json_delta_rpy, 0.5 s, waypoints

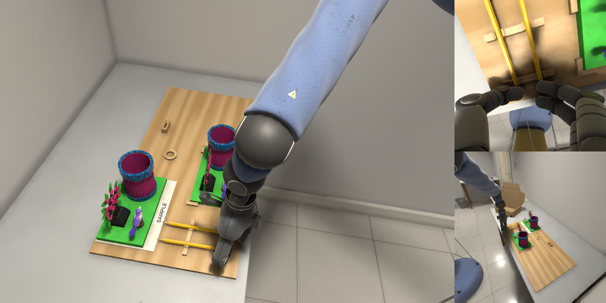R 682 66 778, 0 0 -100, 2 -100 0, 20, tips 0 -22 159, 15 20 160, -15 20 160. Base. Camera 569 408 1469, 28 -63 -72, -88 -47 7

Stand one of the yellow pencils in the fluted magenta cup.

{"arm": {"position": {"x": 29.3, "y": 19.9, "z": 30.6}, "rotation": {"roll": -1.0, "pitch": -0.2, "yaw": 4.2}, "thumb": {"thumb_x": 0.0, "thumb_y": 0.7, "thumb_z": -0.8}, "index": {"index_x": 0.0, "index_y": 0.3, "index_z": 0.2}, "middle": {"middle_x": 0.0, "middle_y": 0.3, "middle_z": 0.2}}}
